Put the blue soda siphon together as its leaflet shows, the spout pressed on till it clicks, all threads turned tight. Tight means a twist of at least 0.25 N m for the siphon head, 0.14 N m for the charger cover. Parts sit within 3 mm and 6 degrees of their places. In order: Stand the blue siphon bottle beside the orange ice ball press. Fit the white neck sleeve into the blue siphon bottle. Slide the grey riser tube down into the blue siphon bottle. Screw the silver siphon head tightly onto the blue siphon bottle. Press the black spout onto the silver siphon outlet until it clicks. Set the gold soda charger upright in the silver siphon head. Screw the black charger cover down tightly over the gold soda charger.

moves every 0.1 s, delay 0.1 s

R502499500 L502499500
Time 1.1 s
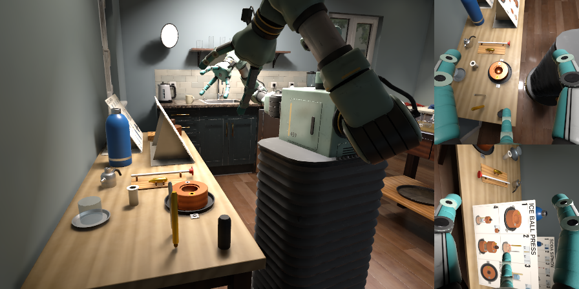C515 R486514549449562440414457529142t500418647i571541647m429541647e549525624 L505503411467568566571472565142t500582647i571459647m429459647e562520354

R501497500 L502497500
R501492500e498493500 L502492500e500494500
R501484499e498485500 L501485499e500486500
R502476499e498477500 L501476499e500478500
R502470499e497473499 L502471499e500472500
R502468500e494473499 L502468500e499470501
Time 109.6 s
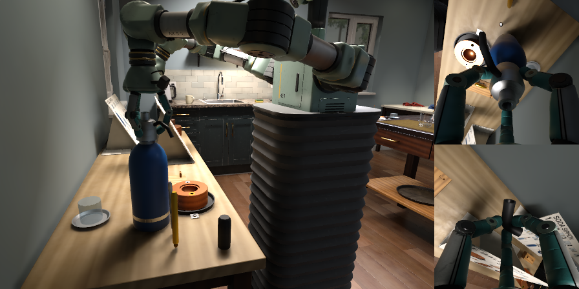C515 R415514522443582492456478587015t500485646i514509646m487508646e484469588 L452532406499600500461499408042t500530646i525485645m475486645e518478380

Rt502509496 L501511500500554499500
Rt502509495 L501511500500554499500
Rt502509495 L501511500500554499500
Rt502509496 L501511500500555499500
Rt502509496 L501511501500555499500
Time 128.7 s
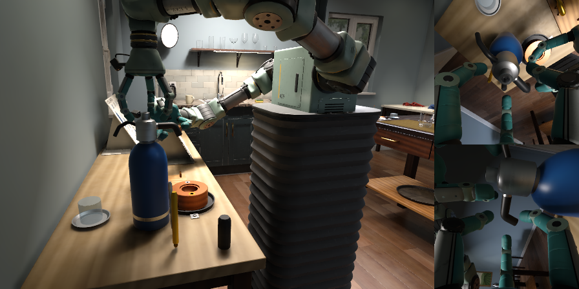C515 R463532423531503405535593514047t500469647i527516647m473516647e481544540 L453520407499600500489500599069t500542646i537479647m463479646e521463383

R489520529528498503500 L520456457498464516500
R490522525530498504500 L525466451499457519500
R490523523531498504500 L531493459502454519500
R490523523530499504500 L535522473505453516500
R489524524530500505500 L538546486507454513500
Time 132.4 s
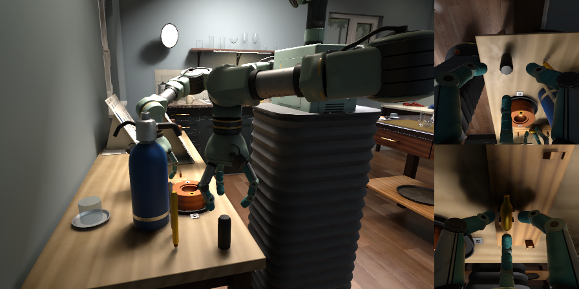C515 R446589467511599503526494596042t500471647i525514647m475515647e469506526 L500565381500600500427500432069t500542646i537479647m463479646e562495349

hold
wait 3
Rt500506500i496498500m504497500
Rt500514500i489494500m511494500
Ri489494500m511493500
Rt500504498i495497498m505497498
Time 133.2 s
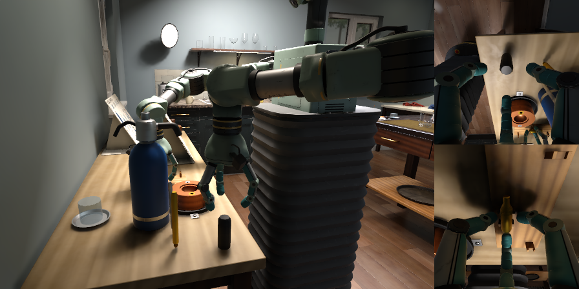C515 R446590467511599503526494596032t500477647i521512647m479512647e470507526 L500565381500600500427500432069t500542646i537479647m463479646e562495349

Rt500506497i492495496m508495496
Rt500507496i492495495m508495495
Ri493496497m506496497
Ri494496497m505497498
hold
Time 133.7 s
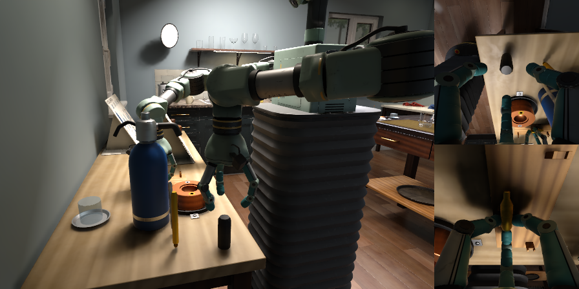C515 R446590467511599503526494596018t500483646i515509646m486508645e470507526 L500565381500600500427500432069t500542646i537479647m463479646e562495349

hold
Ri494495497
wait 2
R501488501
R501476501
R499459500
R497450498499502499500
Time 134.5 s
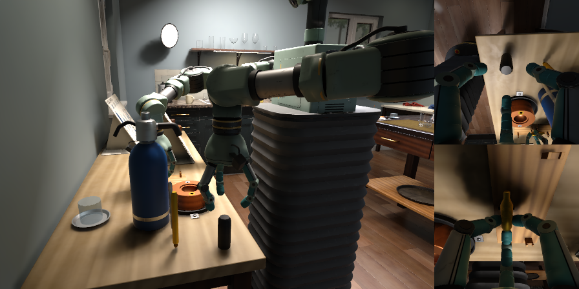C515 R446585467511599503526494596018t500483646i515509646m486508646e469505526 L500565381500600500427500432069t500542646i537479647m463479646e562495349

R495444492495507494500
R494443486490514489500
R493445480485519485500
R492446477483522483500i495494497m504496498
R493448475482523482500
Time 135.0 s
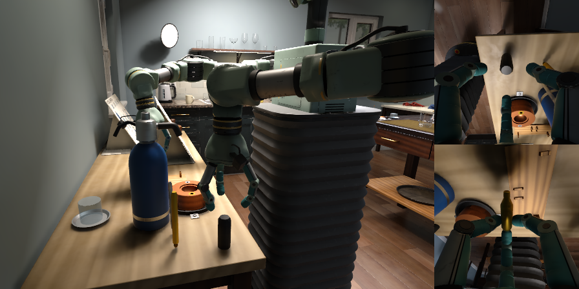C515 R444561461523597488542502591018t500483646i515509646m486508646e469495527 L500565381500600500427500432069t500542646i537479647m463479646e562495349

R494448475482523482500
R495449475482523482500
R495449476482523482500
R494450476483524482500
R494450476482524482500
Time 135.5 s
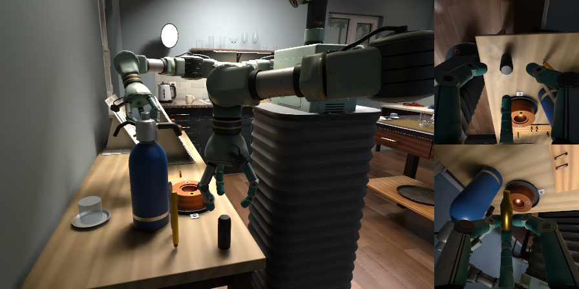C515 R441538448537580452572507569018t500483646i515508646m486508646e469493526 L500565381500600500427500432069t500542646i537479647m463479646e562495349

R495450475482524482500
R496450475482523482500t500507497i494493496m505496497
R498451474482522481500t500508497i493493496m506495497
R500454474482522480500t500509496i491492495m508495496
R504461471481521479500
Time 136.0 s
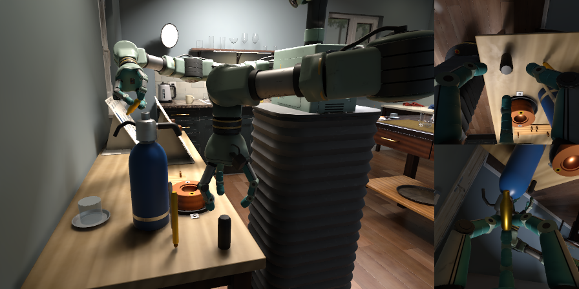C515 R438516435534552422592498538017t500483646i515508646m486508645e468495530 L500565381500600500427500432069t500542646i537479647m463479646e562495349

R509467469481520478500m507495497
R515477466480518476500m506495497
R521484465480516474500
R526494464480512474500
R529500465480510475500
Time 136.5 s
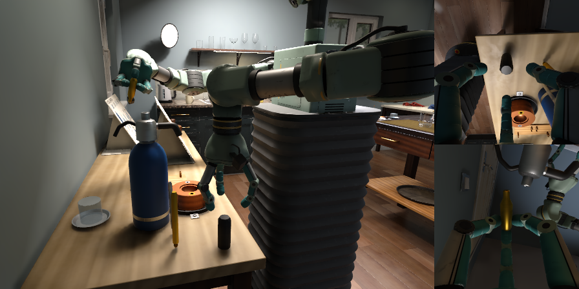C515 R442503419521517404594471516017t500483646i515508646m486507645e469508533 L500565381500600500427500432069t500542646i537479647m463479646e562495349

R526504471484507480500
R521505480488504485500
R512502490493502492500i493493496m504497498
Rt500507497i495494497m502498499
hold
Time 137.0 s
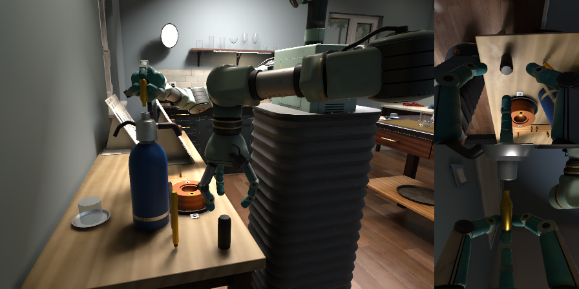C515 R451505408515493401585451516017t500483646i515508646m486508645e473526528 L500565381500600500427500432069t500542646i537479647m463479646e562495349

hold
hold
hold
R502501502
R502503503499500499500
R502505503
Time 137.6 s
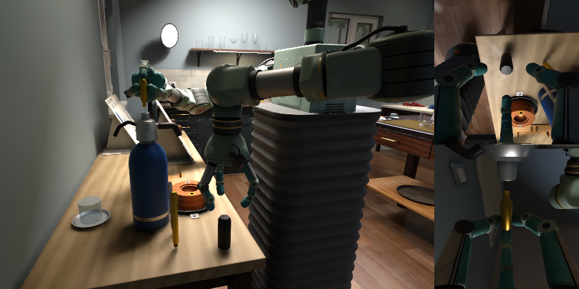C515 R451505408514493401586451516017t500483646i515508646m486508646e474527528 L500565381500600500427500432069t500542646i537479647m463479646e562495349

R501505503
R501505502
R501506502
R502505502
R502505502e504508495
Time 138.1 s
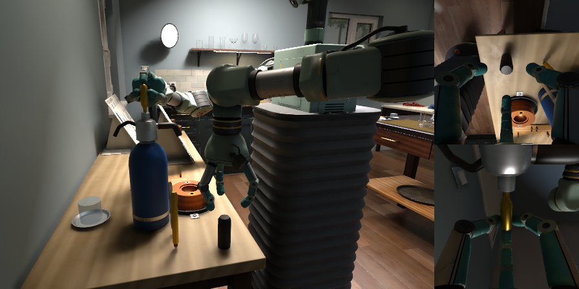C515 R451508409514492401585450516017t500483646i515508646m486508646e475529528 L500565381500600500427500432069t500542646i537479647m463479646e562495349

R502505502
R501505501
hold
hold
hold
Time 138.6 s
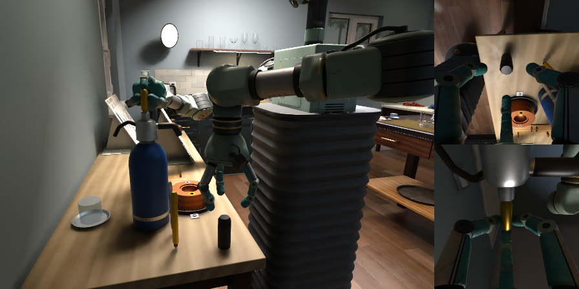C515 R451511409514492401585450517018t500483646i515508646m486508646e476532527 L500565381500600500427500432069t500542646i537479647m463479646e562495349

hold
hold
R501498503
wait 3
Ri495495497m501498499
Rt500503499i498498499m501499500
Rt500499500i501500500m499500500
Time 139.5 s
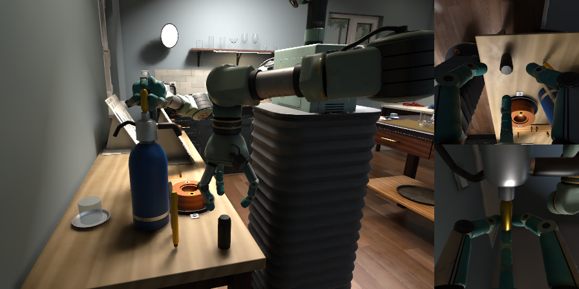C515 R451511409514492401585450516018t500483646i515508646m486508646e476532527 L500565381500600500427500432069t500542646i537479647m463479646e562495349

Rt500498500i502501500m498501500
Rt500497500i503501500m497502500
Rt500496500i503502500m496502500
Rt500490500i509505500m491505500
Ri507505500m492505500
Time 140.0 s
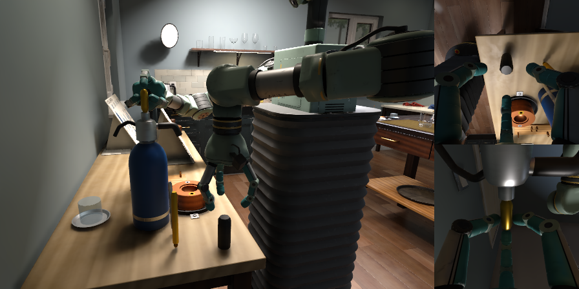C515 R451511409514492401585450517025t500479646i518510646m483510646e476532527 L500565381500600500427500432069t500542646i537479647m463479646e562495349

Rt500494500
Ri502502501m497502501
Rt500499500
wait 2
R500497510t500493500i506503500m494504500 L501498502500489500500t500496500i496502500m504502500
R499496520t500492500i507504500m493504500 L500498503500479500500
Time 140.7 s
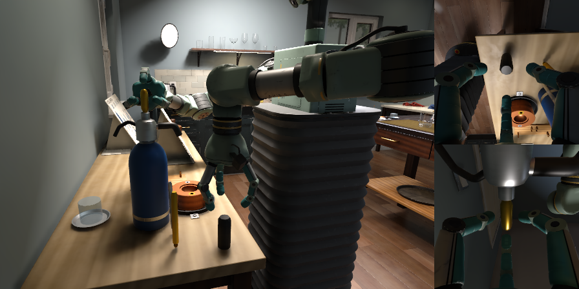C515 R451511409514492401585450517043t500470646i526515647m474515647e476532527 L500565381500600500427500432069t500542646i537479647m463479646e562495349

R497496533 L500498504500472500500t500496500i496503500m504502500
R496496539t500497500 L500498505499474500500t500496500i496503500m504502500
R496496537 L501499504499482500500t500496500i496502500m504503500
R498496529 L501498502500491500500t500498500i496502499
R500497517 Lt500489497i485509495m515509495
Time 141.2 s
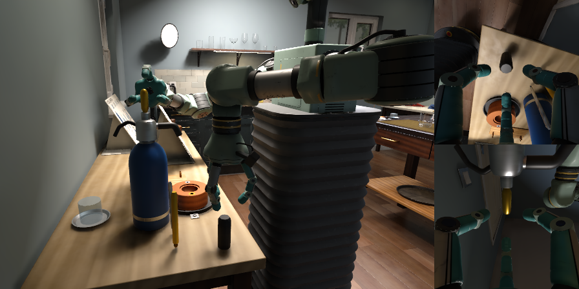C515 R449510421514492401585450516059t500462646i532519647m467519647e475533539 L500565382500600500454500411056t500536646i531482647m469482646e562497349

Lt500497500i496502499m504502499
R501498502 Lt500490497i489506496m512507496
Lt500505502i507496503m493496503
hold
hold
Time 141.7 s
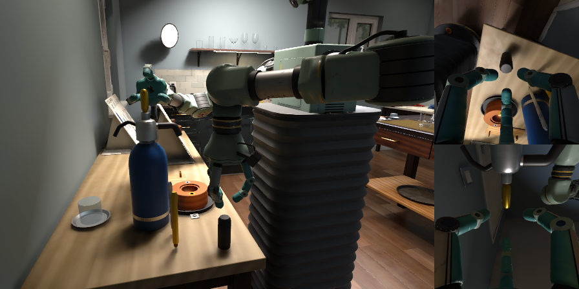C515 R449509425514492401585450516059t500462646i533519647m467519647e475533542 L500565382500600500456500410035t500528644i521488644m479488644e562497349

hold
Li502499500
L500499502
hold
hold
L501498502
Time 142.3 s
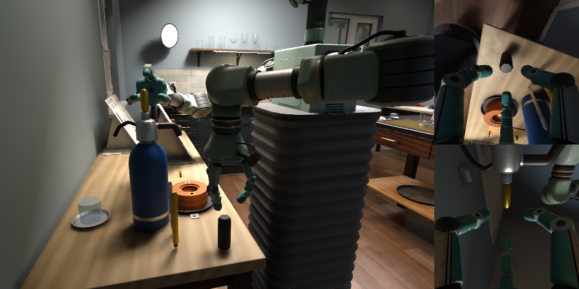C515 R449509425514492401585450516059t500462646i533519647m467519647e475533542 L500565382500600500455500410052t500534647i529483647m471483647e562497349

hold
hold
L501507501t500497499i497502499m504502499
L502516502499500500500t500488497i485508495m515509495
L502524502t500497499i496502499m504502499
L502524502t500488496i486508494m515508494
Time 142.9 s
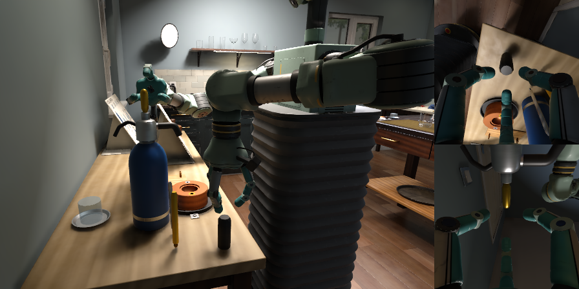C515 R449509425514492401585450517059t500462646i533519647m467519647e475533542 L500569382500600500456500410035t500527645i522487644m479488645e561498349

L501524502t500503502i505497503m495497503
L501523502m494497503
L501521502
L501518501m496498501
L501511501
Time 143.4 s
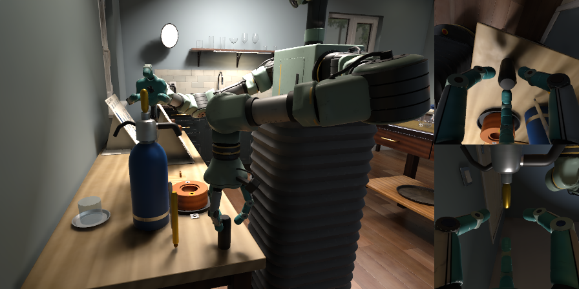C515 R449509425514492401585450517059t500462646i533519647m467519647e475533542 L500579383500600500455500410042t500529647i525485647m475486647e560503350

hold
hold
hold
Lt500495500i496503500m504502500
Li495503500m505503500
Lt500494500i495503500m505503500
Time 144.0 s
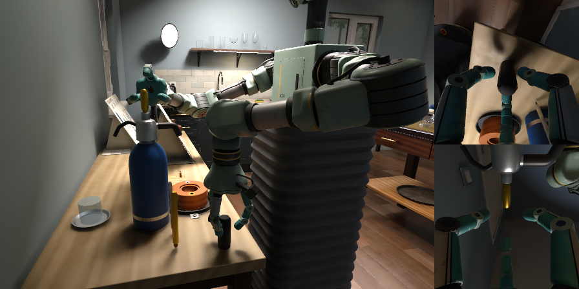C515 R449509425514492401585450517059t500462646i533519647m467519647e475533542 L500582383500600500455500410039t500527647i524486647m476486647e560505350

Lt500494500i495503500m505503500
Lt500497499i496502498m504502498
Lt500489495i485509493m515508493
Lt500487494i483510491m517510491
Lt500486494i483510491m518510491
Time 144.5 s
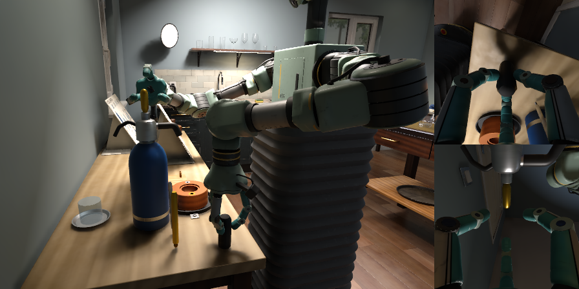C515 R449509425514492401585450516059t500462646i533519647m467519647e475533542 L500582383500600500455500410025t500521646i517490646m482490646e560505350

Lt500485493i483510490m519510490
Lt500486494i483510491
Lm518510491
hold
R502498502501500501500 L501497501
R503497507503501507500 L501486501t500487494i484510492m517510491
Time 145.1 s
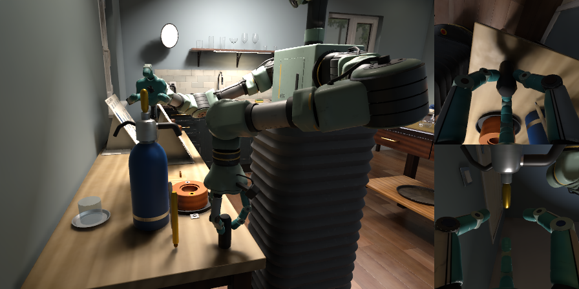C515 R449509425514492401585450517059t500462646i533519647m467519647e475533542 L500582383500600500455500410024t500520646i517490646m482490646e560505350

R505495514506503516500 L500473501e499485499
R509491525511506531500 L499455502500498501500t500488494i485509492m516509491
R512489535516508543500 L498444504500495501500t500488495i486509492m516509492
R515486542521507552500 L495436506501488503500
R517486545524505556500 L491434508502481504500t500487494i484510491m517509491
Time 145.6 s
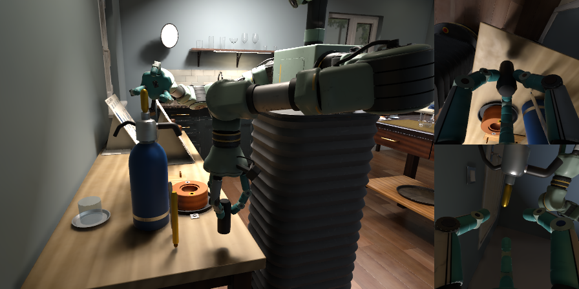C515 R451508432508507401597478507059t500462646i533519647m467519647e472522553 L499569383499600500458499409024t500520646i517490646m482490646e561499349

R518486545527500557500 L487433509503474506500
R517487544530497557500 L485433509503471506500t500486494i484511491m518510490
R516487544534492554500 L484432509503469506500
R516487544536489552500 L483432510503469506500t500484493i482512490m520511489
R516486545539485549500 L484432510503469507500t500484492i481512489m521511488
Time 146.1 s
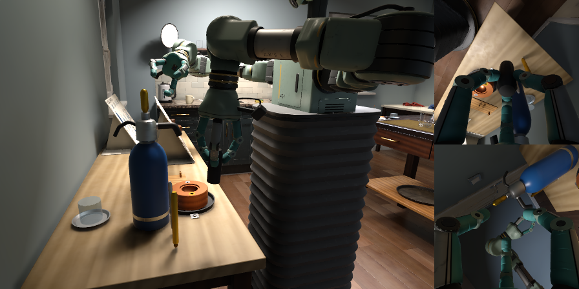C515 R457504451485544412581557515059t500462646i533519647m467519647e473487573 L494540386491600501493501400024t500520646i517490646m482490646e560489350

R517487544541481546500 L484433511503470507500
R516487544544478542500 L485433510502470507500i482512489
R517488543546476538500e529432493 L484433511502469507500e482464516
R516488540546475532500 L483433511503468507500
R515489536543476527500 L481434512503467506500
